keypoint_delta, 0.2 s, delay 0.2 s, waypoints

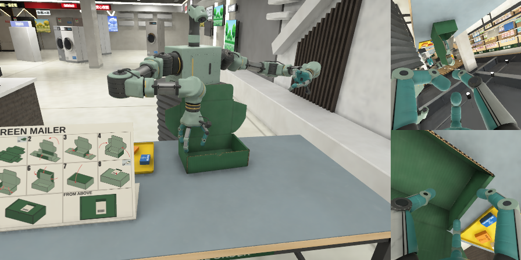R -13 459 940, -5 100 -1, -97 -5 -24, 89, tips 0 -52 146, 45 28 147, -44 28 147. L 522 278 1287, -68 23 -70, 74 16 -66, 9, tips 0 0 147, 16 -10 108, -17 -9 108. Base. Camera 553, 1 39 92, 100 -2 0

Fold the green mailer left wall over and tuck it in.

R491497496515496505506506502t500500500i507486501m494483502 L501501496504502498498500504i500500500m500500501 B500500500
